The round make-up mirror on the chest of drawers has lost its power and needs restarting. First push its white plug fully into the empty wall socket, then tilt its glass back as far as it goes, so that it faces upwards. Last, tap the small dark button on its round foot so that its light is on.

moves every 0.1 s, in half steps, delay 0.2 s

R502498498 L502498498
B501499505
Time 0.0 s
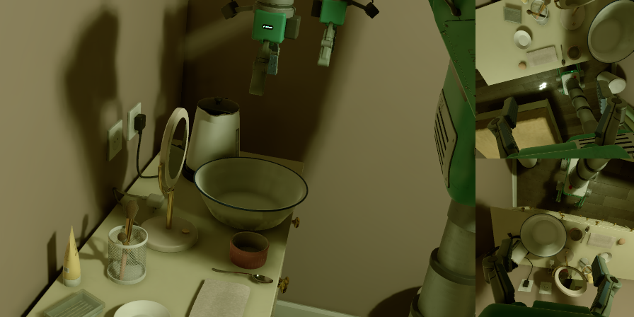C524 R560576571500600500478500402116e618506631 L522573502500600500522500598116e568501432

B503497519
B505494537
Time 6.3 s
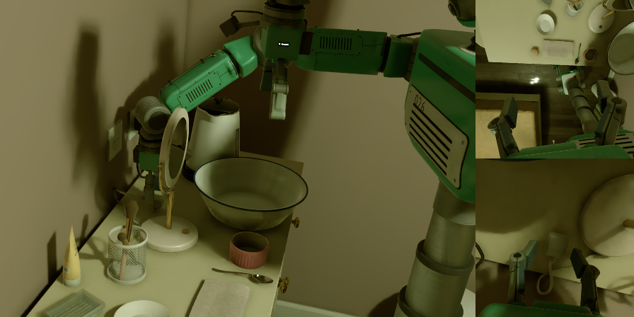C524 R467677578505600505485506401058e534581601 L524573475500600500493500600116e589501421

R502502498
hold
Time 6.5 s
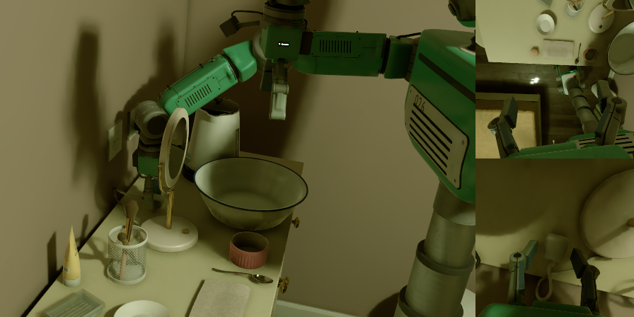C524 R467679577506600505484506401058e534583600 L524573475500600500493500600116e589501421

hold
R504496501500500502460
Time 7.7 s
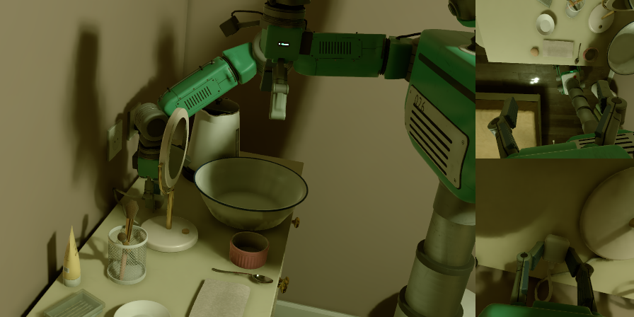C524 R467680577506600505484506402036e534583600 L525573475500600500493500600116e589501421

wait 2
R500490502496506503500
R497484505490512504500
R493478509482518503500
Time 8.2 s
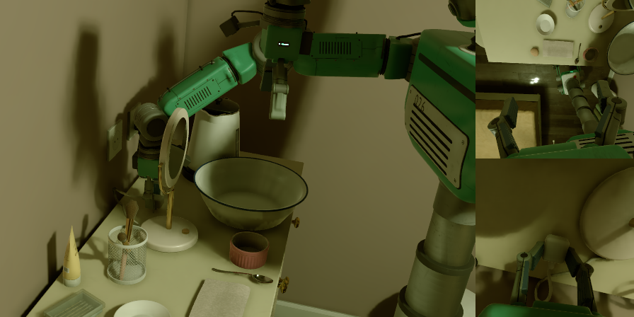C524 R467680577506600505484506402036e534583600 L524573475500600500493500600116e589501421

R492476512478524502500
R492474512476528500500
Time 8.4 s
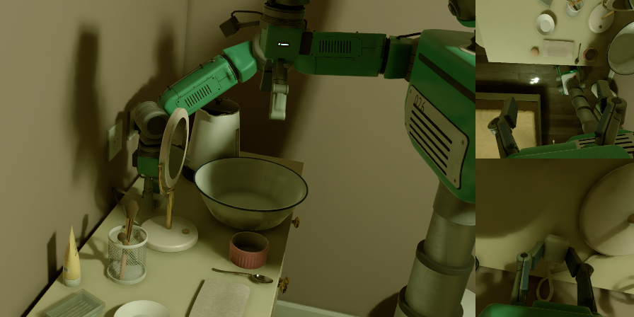C524 R466678578504600500478501402036e535582604 L524573475500600500493500600116e589501421

R492476510478530500500
R491476508478530500500
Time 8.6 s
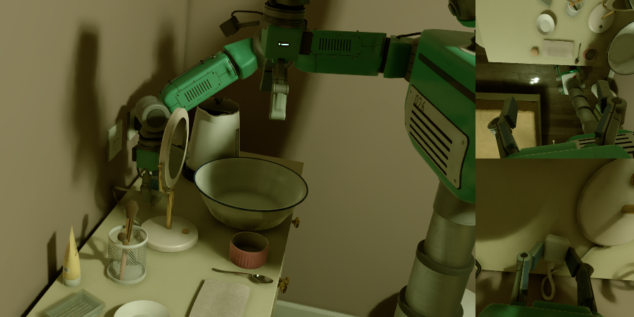C524 R465676579504600491469493405035e535581608 L525573475500600500493500600116e589501421

R493476507480532499500
R493476507480532499500
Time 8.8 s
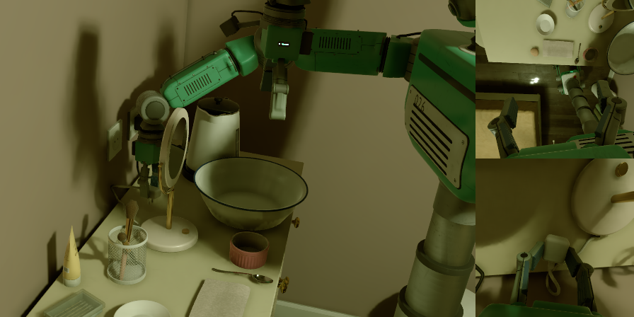C524 R464674580503599484461487409035e536581610 L525573475500600500493500600116e589501421

R493476507480532501500
R493476505480534501500e512506536
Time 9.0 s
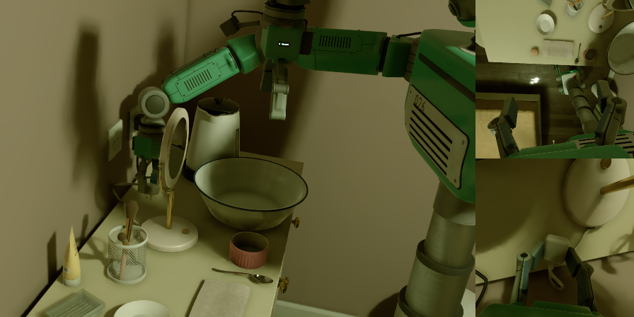C524 R463672580501597477451480415035e537581613 L525573475500600500493500600116e589501421

R494476503482534501500
R494478503482532503500
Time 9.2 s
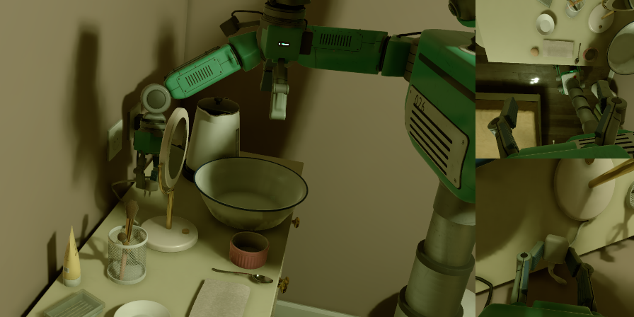C524 R462670581498595469441474423035e538580617 L525573475500600500493500600116e589501421

R492476503482532503500
R494476503482534503500
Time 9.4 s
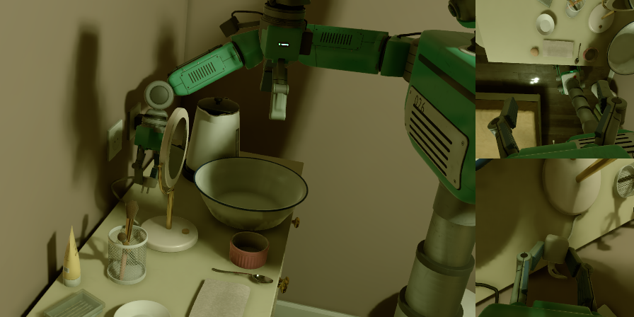C524 R462668582494593463432469433035e539580622 L525573476500600500493500600116e589501421

R494476501482534503500
R496478501483534505500
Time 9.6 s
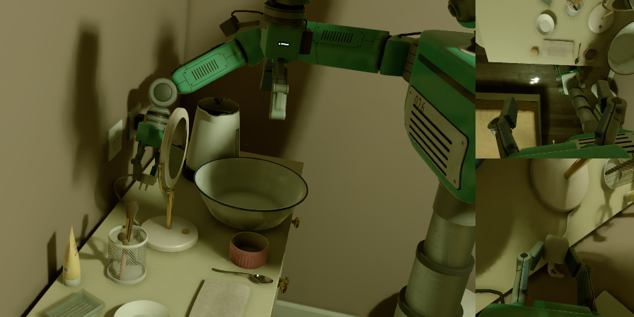C524 R461666582488590458425464444035e541579626 L524573476500600500493500600116e589501421

R494478503483534505500
R496476503483534505500
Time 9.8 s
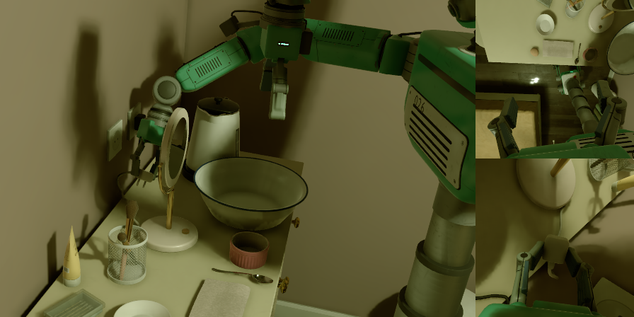C524 R460664582482587454419460456035e542577629 L524573476500600500493500600116e589501421

R496478501483532505500
R496480501483532507500
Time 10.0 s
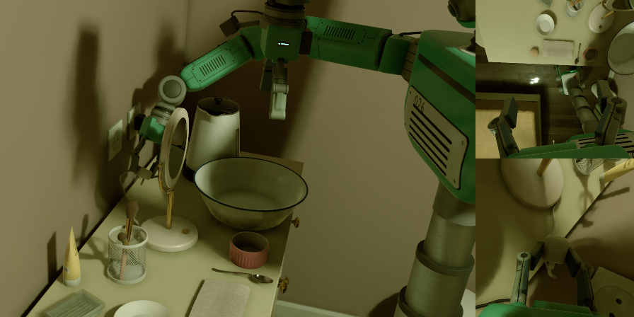C524 R459662583474584451415456469035e544576633 L524573476500600500493500600116e589501421

R496478501483532507500
R498480500483532507500
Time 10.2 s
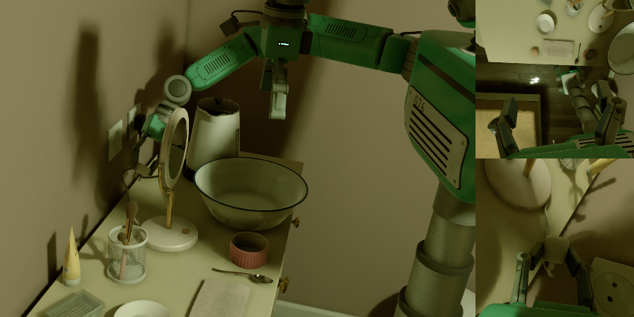C524 R458660583467580450413453483035e546575636 L524573476500600500493500600116e589501421

R498482500481532507500
R498480500481532507500
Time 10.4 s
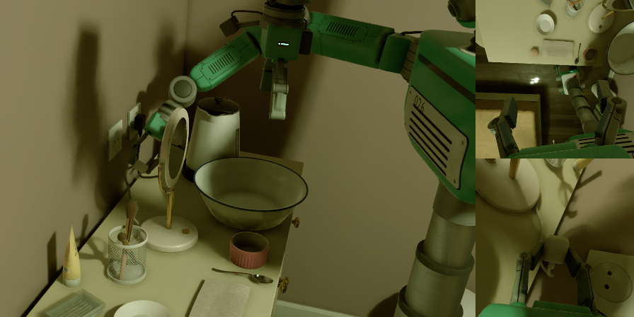C524 R457659583459575449413450497035e548573639 L524573476500600500493500600116e589501421

R498482500481532507500
R498482500481532507500
